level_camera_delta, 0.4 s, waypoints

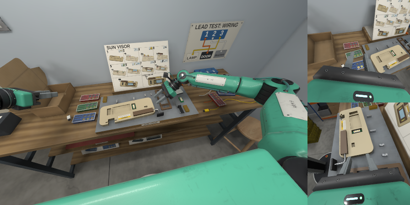R 22 485 466, -73 66 -19, -25 0 97, 46. L -459 321 340, 18 59 79, 97 1 -23, 30. Base. Head -12 48. Camera 560, 0 74 67, 100 0 0

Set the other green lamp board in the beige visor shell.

R661499536499504498500 L501500500 B500500500
